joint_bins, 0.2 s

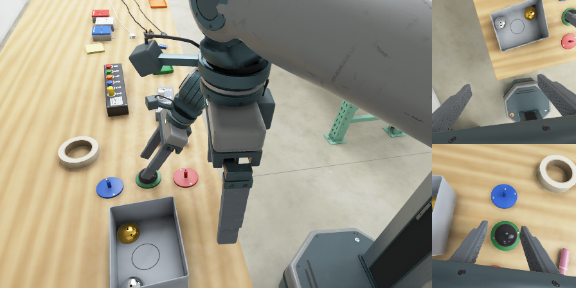R joints 85 25 -101 81 -122 58 -117, 816 -121 70, 52 5 -85, 10 -99 0, 63. L joints 115 30 -103 82 -69 93 -130, 669 187 342, 0 0 -100, 0 -100 0, 128. Torso joints 756. Camera 722 447 679, -11 -72 -69, -99 10 5

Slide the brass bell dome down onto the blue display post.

134 110 131 111 142 136 116 117 128 136 128 131 126 130 124 255 128
